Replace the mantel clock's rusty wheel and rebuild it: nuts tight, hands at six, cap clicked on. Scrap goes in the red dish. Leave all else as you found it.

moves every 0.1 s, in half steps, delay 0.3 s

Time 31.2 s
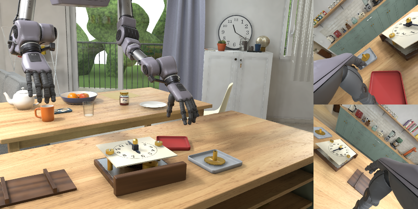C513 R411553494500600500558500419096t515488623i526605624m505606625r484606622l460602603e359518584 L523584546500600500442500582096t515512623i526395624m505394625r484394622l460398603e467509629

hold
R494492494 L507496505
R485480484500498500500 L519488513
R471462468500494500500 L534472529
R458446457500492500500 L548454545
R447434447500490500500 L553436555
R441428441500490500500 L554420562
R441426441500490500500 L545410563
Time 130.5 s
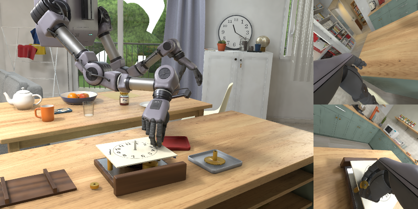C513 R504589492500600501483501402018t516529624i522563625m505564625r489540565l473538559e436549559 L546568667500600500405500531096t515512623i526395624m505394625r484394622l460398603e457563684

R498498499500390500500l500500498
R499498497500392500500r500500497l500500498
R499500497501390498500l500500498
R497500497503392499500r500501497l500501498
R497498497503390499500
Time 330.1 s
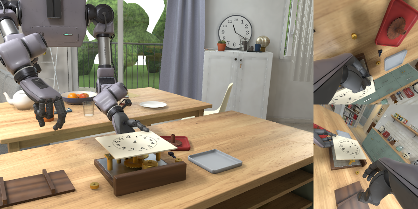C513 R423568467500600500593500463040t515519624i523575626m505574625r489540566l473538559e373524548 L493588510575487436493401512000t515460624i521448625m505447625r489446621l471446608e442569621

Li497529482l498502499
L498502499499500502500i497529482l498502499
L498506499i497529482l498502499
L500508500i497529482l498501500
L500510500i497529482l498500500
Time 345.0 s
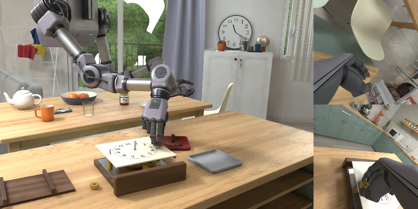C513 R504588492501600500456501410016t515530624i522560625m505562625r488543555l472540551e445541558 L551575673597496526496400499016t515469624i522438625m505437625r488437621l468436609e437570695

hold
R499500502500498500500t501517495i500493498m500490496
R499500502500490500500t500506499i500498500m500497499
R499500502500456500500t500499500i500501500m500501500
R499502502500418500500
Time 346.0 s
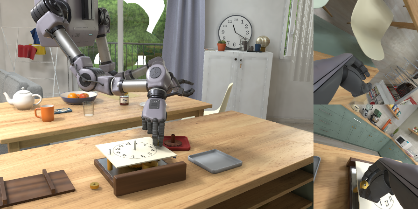C513 R504588492500600500509500400021t515527625i522564626m505564626r488543555l472540551e432552559 L551575673597496526496400499016t515469624i522438625m505437625r488437621l468436609e437570695

R498498499501394498500t500499500i500503500m500502500r500498505l500499504
R499498497501396498500r500499505l501498505
R501500498502394501500t500502500r500499505l501498505
R500500500502394501500t500501500r500499506l500499504
R499498497503394499500l500500503
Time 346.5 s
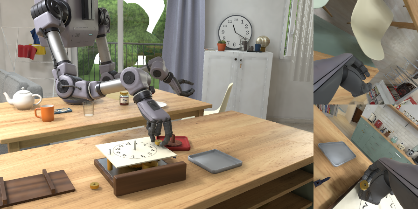C513 R503588493500600499586500449029t515524624i522568625m505568625r488541559l473538555e415556547 L551575673597496526496400499016t515469624i522438625m505437625r488437621l468436609e437570695

R499498497503396499500r500499504
R499498497503396499500l500500501
R501498498502408501500
R499498497502420501500
R499498502502448501500
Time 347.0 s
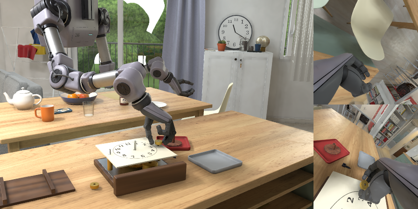C513 R503588492500600499592500538028t515525624i522568625m505568625r489540566l473538559e421543533 L551575673597496526496400499016t515469624i522438625m505437625r488437621l468436609e437570695

R499498502500476500500
hold
hold
R500498500500502500500i500499500m500499500
R502500501500504500500t500504500i500496500m500495500
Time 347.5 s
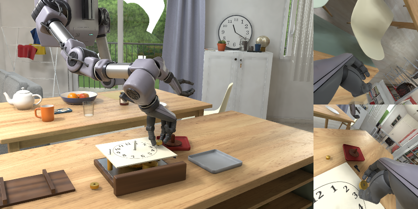C513 R503588492500600500571500571028t515525624i522568625m505568625r489540566l473537559e435529531 L551575673597496526496400499016t515469624i522438625m505437625r488437621l468436609e437570695

R500502500500504500500i500495500
R500502500500510500500t500504500i500495500m500495500
R501500498500536500500t500499500i500495500m500495500
R500500500500564500500i500499500m500495500
R497502503500586500500m500495500
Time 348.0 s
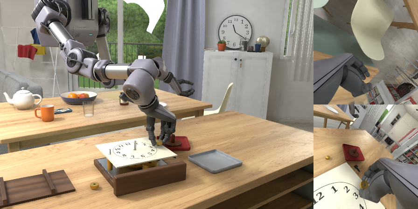C513 R503588492500600500573500568021t515528624i522564626m505563625r489540566l473537559e433531531 L551575673597496526496400499016t515469624i522438625m505437625r488437621l468436609e437570695

R497502501500598500500t501508499i500496499m500497499
R500502500500602500500t502517496i499491497m500492496r500500497l500500498
R498502499500604500500t502524493i499487496m500488494
R500502500500604500500m500488494r500500497l500500497
R500502500498606499500i499488496m500486494r500500497
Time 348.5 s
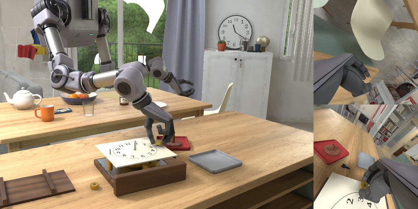C513 R504588493499600500600501502018t515528624i522562625m505562626r489540565l473537559e415549537 L551575673597496526496400499016t515469624i522438625m505437625r488437621l468436609e437570695

R501502498498606499500l500500498
R498502499497606501500t503522492r500500497l500500498
R498502499499606502500
R498502499499604502500r500501497l500501498
R500502500499606502500
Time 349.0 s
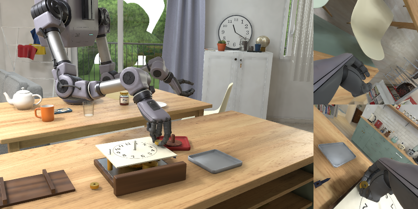C513 R504588492501600501562500421016t515530624i522561625m505562626r489540560l473537555e420557553 L551575673597496526496400499016t515469624i522438625m505437625r488437621l468436609e437570695

R500502500499606504500
R499502502501606504500m500487494r500501498l500501498
R499500502501602503500
R499500502499572502500
R499500504499532502500
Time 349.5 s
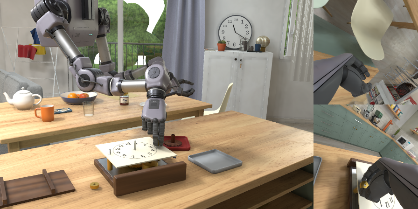C513 R504588492501600500475501403016t515530624i522561625m505562626r488541557l473539553e440547559 L551575673597496526496400499016t515469624i522438625m505437625r488437621l468436609e437570695

Rr500501500l500501499
hold
Rt501519494i499490497m500489495
Rt500508498i500496499m500495498
R501500503502492501500t500499500i500500499m500500501r500499500l500499501
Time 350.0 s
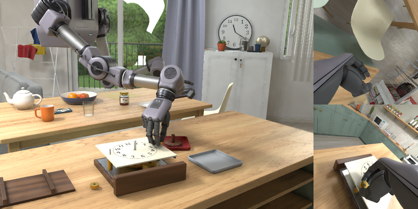C513 R504588492500600500445500416016t515529624i522561625m505562626r488543556l472540551e448537558 L551575672597496526496400499016t515469624i522438625m505437625r488437621l468436609e437570695

R501502503502462501500i500501500m500501500
R501502503500424500500t500499500
R499502504500400500500t500499500m500500499
R497500501500394500500t500498500i500501500m500501500
R500500500500394500500t500496500i500504499m500505499r500499502l500500501
R502500501500394500500t500497500i500505499m500506499r500499505l500499504
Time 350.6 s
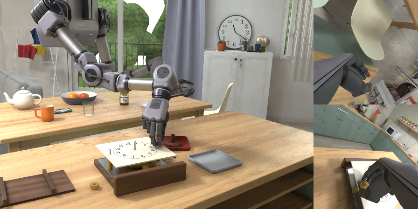C513 R504588492500600500487500401021t515527624i522564626m505564626r488542556l472539551e437549560 L551575673597496526496400499016t515469624i522438625m505437625r488437621l468436609e437570695

R499500502501394498500t500499500i500504500m500504499r500500507l500498505
R498498499501392498500t500501500i500501500m500501500r500499506l500499505
R498498499501392498500m500499500r500499505l500500504
R499498497501396498500
R501498498501396498500
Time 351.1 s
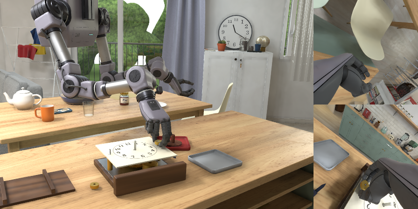C513 R504589493499600500573500432029t515525624i522569625m505569625r489541563l473537557e418557551 L551575673597496526496400499016t515469624i522438625m505437625r488437621l468436609e437570695

R499498497502394501500l500500501
R499498497502394501500
R501498498503396499500
R501498498503404499500
R499498497502416501500
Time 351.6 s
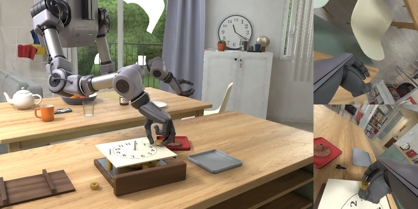C513 R503589493499600499599501517028t515525624i522568625m505568625r489540566l473538559e417547536 L551575673597496526496400499016t515469624i522438625m505437625r488437621l468436609e437570695

R500498500502442501500
R499498502502470501500
hold
hold
Ri500501500
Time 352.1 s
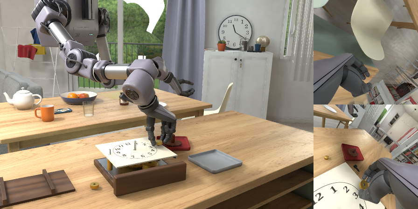C513 R504588492501600500571499571028t515525624i522568625m505568625r489540566l473538560e435529531 L551575672597496526496400499016t515469624i522438625m505437625r488437621l468436609e437570695

R502498501500502500500t500503500i500497500m500496500
R500500500500504500500t500504500i500496500m500495500
R500500500500506500500t500504500m500495500
R500500500500510500500t500499500i500496500m500495500
R500502500499536502500i500496500m500495500
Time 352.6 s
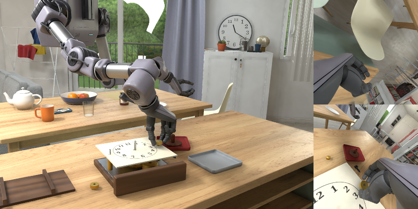C513 R503588493500600501571500570023t515527624i522566625m505565625r489540566l473538560e434529531 L551575673597496526496400499016t515469624i522438625m505437625r488437621l468436609e437570695

R500502500499564502500i500496500m500499500
R497502501500584500500t500508498i500498499m500498498
R497502501499596497500t501517496i500495498m500494497r500501498l500500497
R500500500499604497500t502524493i499491497m500488495r500500497
R502500501500606500500i499490497m500487495r500500497
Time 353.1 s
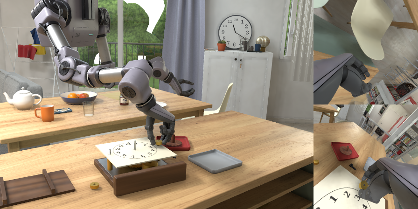C513 R503588493499600500593501538020t515527624i522562625m505562626r489540566l473538560e422542533 L551575673597496526496400499016t515469624i522438625m505437625r488437621l468436609e437570695

R503500499500604500500i499489496m500486494r500500497l500500498
R503500499498606499500r500500497l500500498
R501500498498604499500t503521493i499491497r500500497l500500498
R501500498499604502500r500501497l500500498
R501500498499604502500
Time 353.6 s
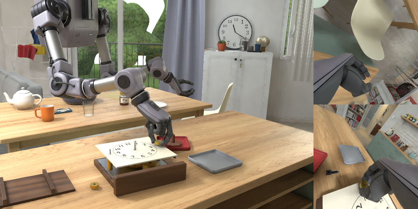C513 R504588493500600501586500449017t514530624i522561625m505562625r489540561l473538555e415556547 L551575673597496526496400499016t515469624i522438625m505437625r488437621l468436609e437570695

R500500500499606502500r500501498l500501498
R500500500499604502500
R500500500499606504500r500501498l500501498
R500500500499606504500
R500500500499602502500
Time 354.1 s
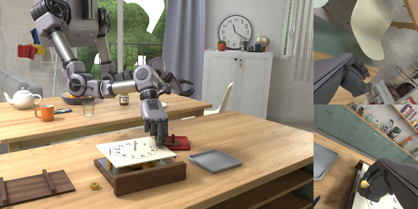C513 R504588492501600501512501401017t515530624i522562625m505562625r488541557l473539553e431553559 L551575673597496526496400499016t515469624i522438625m505437625r488437621l468436609e437570695

R500498500499572502500r500501499l500501499
R499498502499534502500
hold
Rt502516495i499493498m500489495
Rt501513496i500494498m500491496
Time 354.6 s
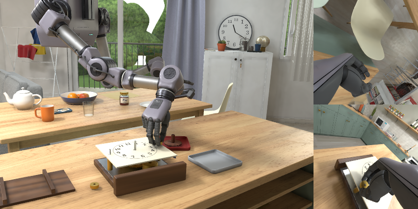C513 R504588492500600499445500416017t515530624i522562625m505562625r488543555l472540551e448537558 L551575673597496526496400499016t515469624i522438625m505437625r488437621l468436609e437570695

R499500502502498501500t501506499i500498500m500496499
R500500500502492501500t499500500i500500499m500499500
R500500500500462500500t500499500i500500499m500501500
R499502502500424500500i500501500
R499502504500400500500t500500499m500501499
R499500502501394498500t500498499i500502500m500502499
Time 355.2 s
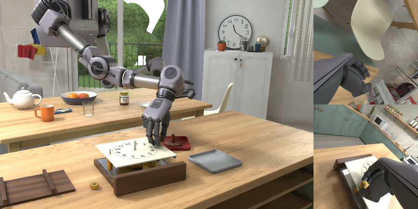C513 R504588492500600500449500414020t515528624i522563625m505563626r488543555l472540551e446540559 L551575673597496526496400499016t515469624i522438625m505437625r488437621l468436609e437570695

R500500500501394498500t500497500i500502500m500503500
R500500500500394500500m500503500
R500500500500396500500m500503500r500499503l500499502
R500498500501394498500i500501500r500499505l501498505
R498498499501394498500r500499505l501498505
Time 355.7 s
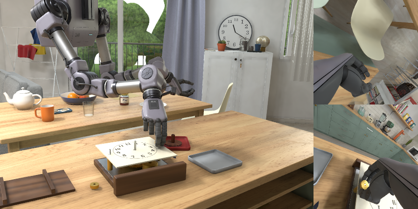C513 R504589493500600500533500406025t515526624i522566625m505566625r488543555l472540551e425556557 L551575673597496526496400499016t515469624i522438625m505437625r488437621l468436609e437570695

R498500499500394500500t500501500i500501500r500499505l500499505
R499500497502392501500r500499505l500500504
R501498498503394499500m500499500r500499504l500500503
R499498497503396499500r500499503
R499498497503398499500
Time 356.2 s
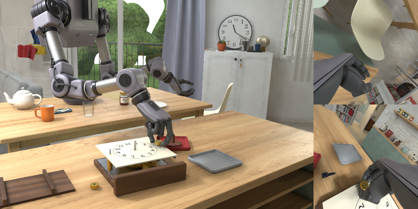C513 R503589493499600499596500472028t515525624i522568625m505569625r488541562l473538557e414553541 L551575673597496526496400499016t515469624i522438625m505437625r488437621l468436609e437570695

R501498498502404501500
R501498498502418501500
R499498502502442501500
R499498502502470501500
hold
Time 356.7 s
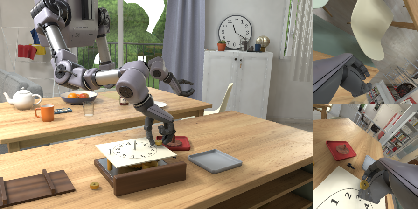C513 R503589492500600499583500556027t515526624i522568625m505568625r489540566l473538559e429535532 L551575672597496526496400499016t515469624i522438625m505437625r488437621l468436609e437570695

hold
hold
R500498500500502500500t500503500i500496500m500496500
R500500500500504500500t500504500i500495500m500495500
R500500500500504500500t500504500i500495500m500495500
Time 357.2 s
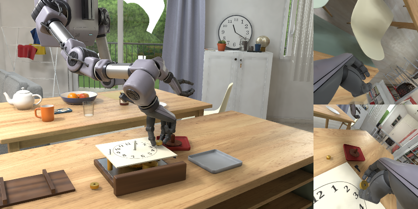C513 R503589493500600500571500571027t515526624i522568625m505568625r489540566l473538559e435529531 L551575673597496526496400499016t515469624i522438625m505437625r488437621l468436609e437570695

R500502500500510500500t500499500i500495500m500495500
R500502500500536500500t500503499i500498499m500498499
R498502499500564500500t501513497i500495498m500495498r500500498l500500499
R497502501500586500500t502522494i499491497m500493496r500500497l500500497
R499500502500598500500t503522493i499489497m500491496
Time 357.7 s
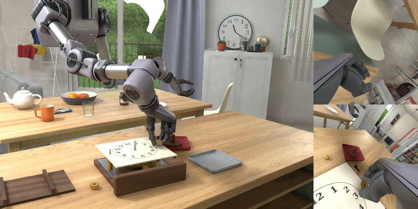C513 R504588493500600500575500566020t515527624i522563626m505562626r489540566l473538559e430534532 L551575673597496526496400499016t515469624i522438625m505437625r488437621l468436609e437570695

R501500503500602500500t504521493i499487496m500489495r500500497l500500498
R501500503501604498500r500500497l500500498
R502500501501606498500l500500498
R502500501498604499500t505521493r500500497l500500498
R502500501497604501500
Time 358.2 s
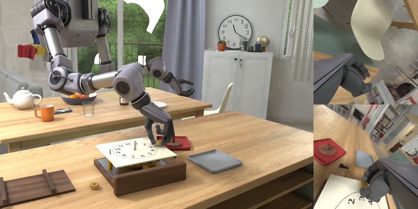C513 R503588492499600500600501493016t513531624i522563625m505561625r489540562l473538556e414552540 L551575673597496526496400499016t515469624i522438625m505437625r488437621l468436609e437570695

R504500501499606502500m500490496r500501497l500501498
R504500501499606502500
R504500501499606502500
R502500501497606501500m500491496r500501499l500501499
R502500501497606501500
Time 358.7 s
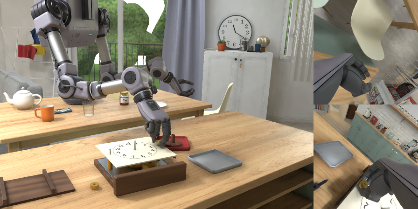C513 R503589492500600501555501416016t514530624i522563625m505561625r488541558l473538553e423556555 L551575673597496526496400499016t515469624i522438625m505437625r488437621l468436609e437570695

R504500501499604502500
R504500501499600502500r500501499l500501499
R502500501499572502500
R502498501
hold
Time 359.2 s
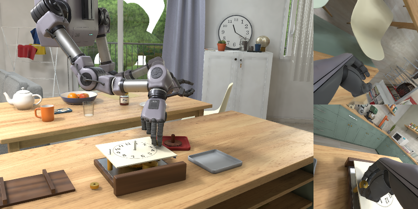C513 R503589492501600500466501406016t514530624i522563625m505561625r488542556l472539552e444542559 L551575673597496526496400499016t515469624i522438625m505437625r488437621l468436609e437570695

hold
Rt505519494i499489497m500492497
R502500501500490500500t502508498i500495499m500497499
R503500499500454500500t499500500i500500499m500501500
R502500501502418501500t500499500i500500499
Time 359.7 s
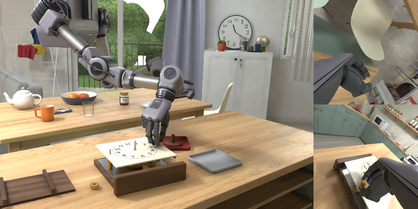C513 R503589492500600500446500416016t514530624i522563625m505561625r488543555l472540551e448538558 L551575673597496526496400499016t515469624i522438625m505437625r488437621l468436609e437570695

R502500501500398500500i500501500
R502500501500392500500t500499500m500500499
R501500503500392500500t500498500i500502500m500502500
R499500502500392500500t500496500i500503500m500503500
R500500500501394498500m500503500
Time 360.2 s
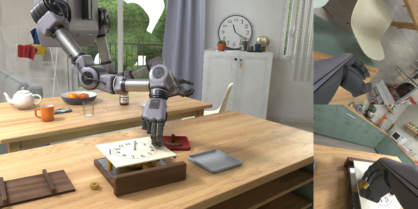C513 R504589492500600500500500400021t514528624i522565625m505563625r488543555l472540551e432553559 L551575673597496526496400499016t515469624i522438625m505437625r488437621l468436609e437570695

R498500499501394498500t500499500r500500501
R498500499500394500500r500498505l500499504
R498500499500392500500t501501500m500501500r500497506l501497505
R498500499503394499500r500498507l501498506
R499498497503392499500r500499505l500499504
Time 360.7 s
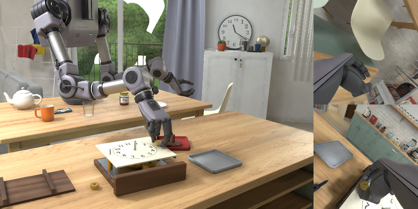C513 R504589493500600500581500441027t514525624i522568625m505567625r488543556l472540551e416556548 L551575673597496526496400499016t515469624i522438625m505437625r488437621l468436609e437570695

R497500497502394501500r500500504l500500503
R499498497502396501500l500500502
R499500497502406501500
R501498498502420501500
R499498502502448501500
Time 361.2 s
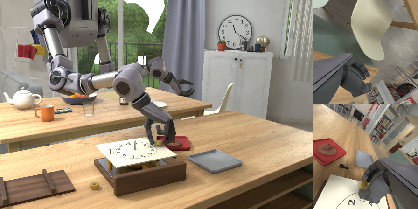C513 R503589493500600499596500530027t515526624i522568625m505568625r489540565l473538558e421543533 L551575673597496526496400499016t515469624i522438625m505437625r488437621l468436609e437570695

hold
hold
hold
Rt500501500i500499500m500499500
R500500500500502500500t500505500i500495500m500496500
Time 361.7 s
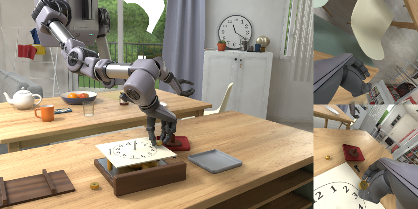C513 R503588493500600500571500571027t515526624i522568625m505568625r489540566l473538559e435529531 L551575673597496526496400499016t515469624i522438625m505437625r488437621l468436609e437570695

R500500500500504500500m500495500
R500500500500510500500t501500500i499494500m500495500
R501502498500536500500t500499500i500499500m500495500
R500502500500564500500m500495500
R497502503500584500500m500495500
